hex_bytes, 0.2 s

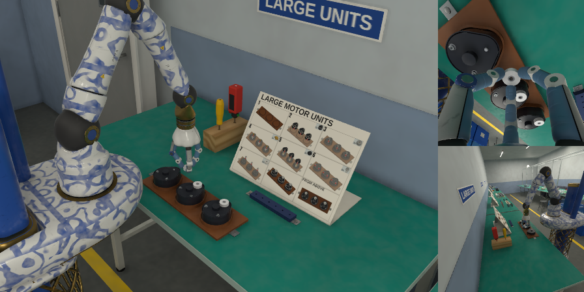R -100 786 1187, 0 100 0, 96 0 -29, 25, tips 0 -19 147, 18 10 147, -18 10 146. Base. Camera 871, 0 51 86, 100 -1 0

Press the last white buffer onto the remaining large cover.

7FE67B83E801807814EE8800800800800800800800800800800800800
